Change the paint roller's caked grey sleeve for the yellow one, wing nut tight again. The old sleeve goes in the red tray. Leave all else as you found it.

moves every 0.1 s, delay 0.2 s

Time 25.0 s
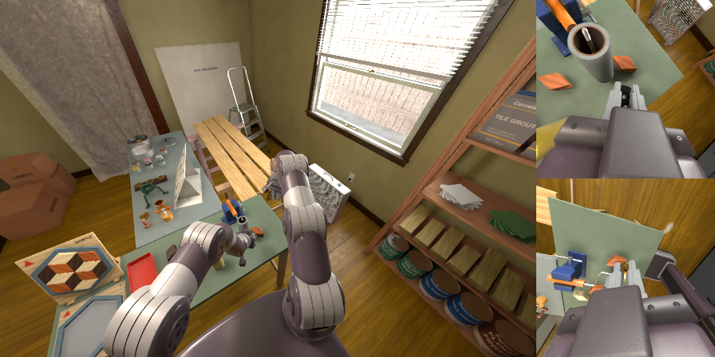C543 R510684406500600500585500447013e516586350 L477715367516576564597500476018e461609302

L500547496
L499539497
L499525498
L499513498
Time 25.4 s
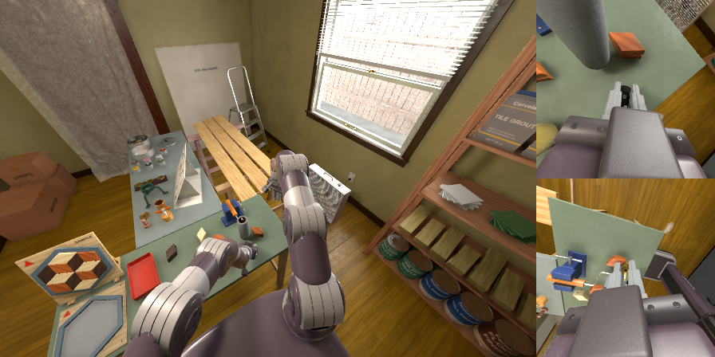C543 R510684406500600500585500447013e516586350 L478736366516576564597500475018e462629301

L500504499
L500501499500501500500
hold
hold
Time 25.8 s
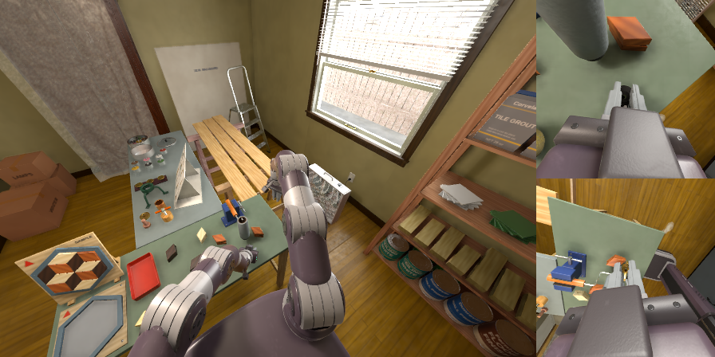C543 R510684406500600500585500447013e516586350 L478740366516575564597500475018e461634301

L499500499500500500518
hold
hold
hold
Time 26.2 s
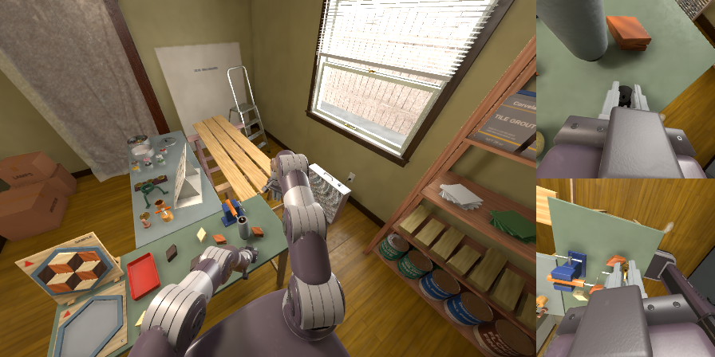C543 R510684406500600500585500447013e516586350 L478740366517575563597500475036e461634301

L500497498500500500505
L499486496
L497472495501499500514
L491460494503498499500
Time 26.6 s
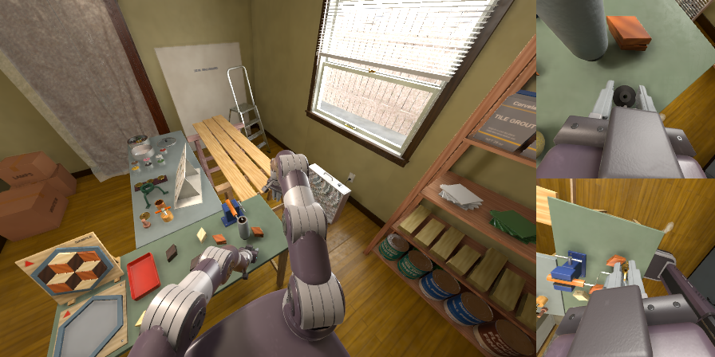C543 R510684406500600500585500447013e516586350 L477739366517576563597500475041e461631301

Re500502500 L485452495505497499517e493455505
L476450500508495498500
L471454508510494498511
L474465523509494498500
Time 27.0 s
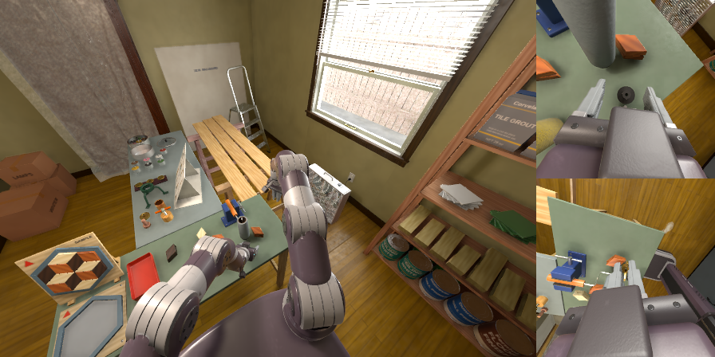C543 R510684406500600500585500447013e516586350 L473722364515572568597500478072e458613302

L482478536507495499500
L494493545505497500500
L503503545502499500492
L505506533
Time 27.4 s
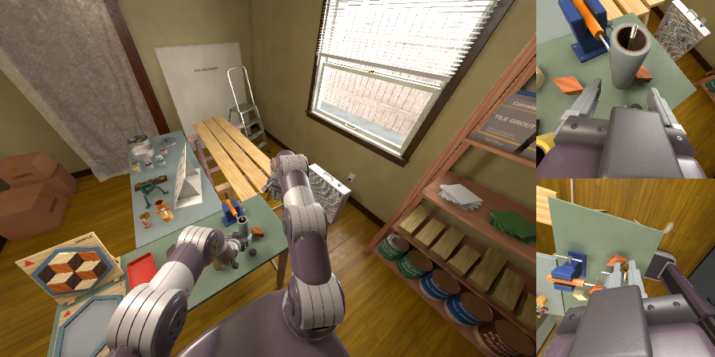C543 R510684406500600500585500447013e516586350 L464710378511563577599500485083e454611304

L503503518
L501500506501500500500
hold
hold
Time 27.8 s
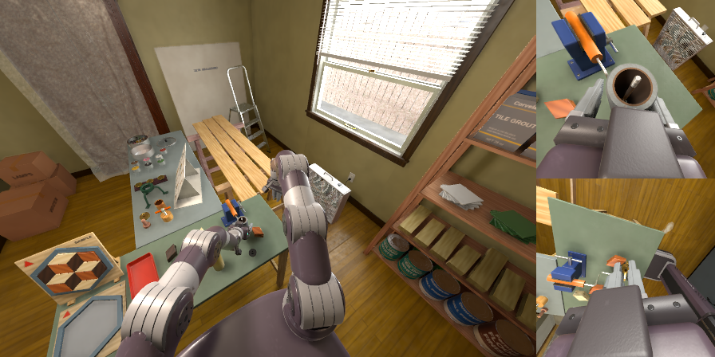C543 R510684406500600500585500447013e516586349 L465712388511563577599500486075e454618305

L499499499500500500460
L500499499500500500460
L500499499500500500460
L500499498500500500490
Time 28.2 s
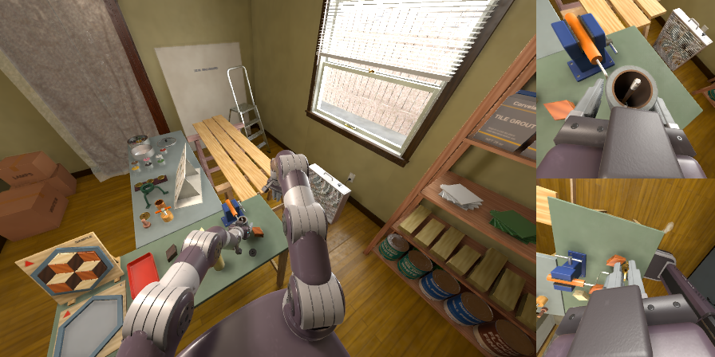C543 R510684406500600500585500447013e516586350 L465712388511562577599500486059e454618305

L500499498500500499490
L500499498500500499490
hold
L500499498500500500500
